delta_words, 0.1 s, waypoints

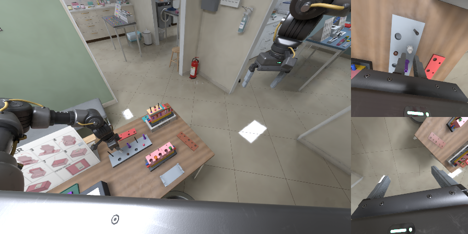R 358 305 420, 0 100 0, -100 0 4, 110. L -379 722 323, 0 100 -1, -57 1 82, 21. Base. Camera 1620, 0 78 62, 100 0 0

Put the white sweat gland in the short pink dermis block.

R right 1 L left 1 down 3 tipaway 1 B500500500
